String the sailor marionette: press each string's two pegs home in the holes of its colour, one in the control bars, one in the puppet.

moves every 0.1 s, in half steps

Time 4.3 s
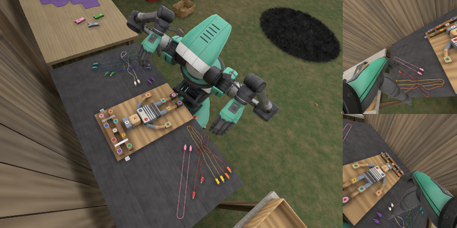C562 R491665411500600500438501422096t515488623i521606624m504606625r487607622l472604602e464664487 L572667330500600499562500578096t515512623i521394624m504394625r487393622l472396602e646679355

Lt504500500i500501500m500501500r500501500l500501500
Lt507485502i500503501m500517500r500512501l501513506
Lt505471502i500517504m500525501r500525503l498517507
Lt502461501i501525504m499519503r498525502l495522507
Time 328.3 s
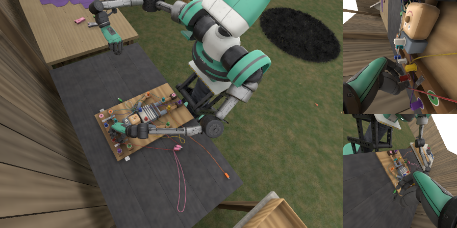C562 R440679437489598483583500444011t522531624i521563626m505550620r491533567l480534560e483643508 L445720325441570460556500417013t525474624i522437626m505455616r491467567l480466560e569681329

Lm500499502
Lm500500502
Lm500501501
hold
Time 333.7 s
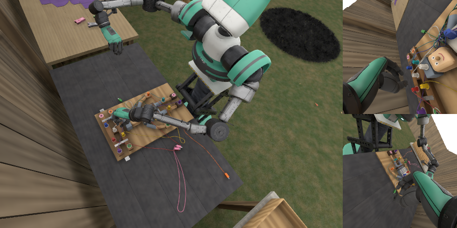C562 R439679437489598484583500444011t522531624i521563626m505550620r491533567l480534560e483643508 L454703340458585468571510431008t522470625i521437626m505455616r491467567l480466560e572676323

L501512549528472487500e484494506
L500510550529468485500e483494508
L501510553532464485500e481492507
L500510555533460486500e480492508
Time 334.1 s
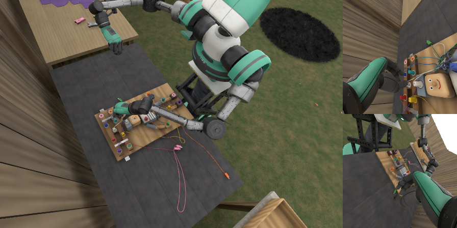C562 R439679437489598484583500444011t522531624i521563626m505550620r491533567l480534560e483643508 L454706350473594479586514451008t522470625i521437626m505455616r491467567l480466560e568675324

L500510555532458488500e481490507
L500508555533456490500e480490508
L498508554533454490500e479490510
L496506553533452493500e479490510
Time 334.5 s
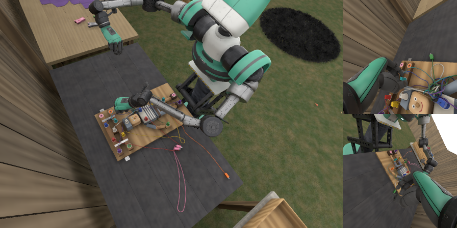C562 R439679437489598484583500444011t522531624i521563626m505550620r491533567l480534560e483643508 L455708362484599495597515482008t522470625i521437626m505455616r491467567l480466560e564673326

L496506553532452495500e479488510
L496504550533450498500e479488510
L494502546532450499500e479488510
L493502543531450501500e479488510
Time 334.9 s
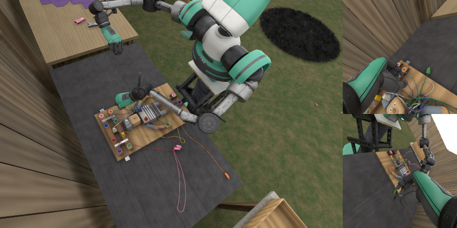C562 R439679437489598484583500444011t522531624i521563626m505550620r491533567l480534560e483643508 L454709372485598512597513518008t522470625i521437626m505455616r491467567l480466560e560670328

L492500541531452504500e481488511
L492498538530454505500e483488511
L492496533528456509500e483488511
L493496529527458510500e485490509
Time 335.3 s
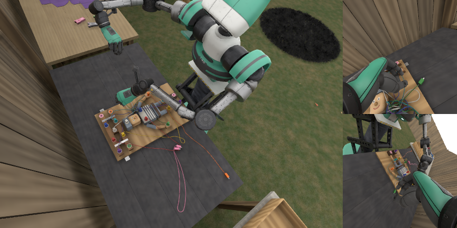C562 R439679437489598484583500444011t522531624i521563626m505550620r491533567l480534560e483643508 L452709379477594524588509546008t522470625i521437626m505455616r491467567l480466560e557668330

L492496526527462510500e486490507
L493496524524466511500e486490507
L494496520522468510500e487490508
L495494518519472510500e490490508
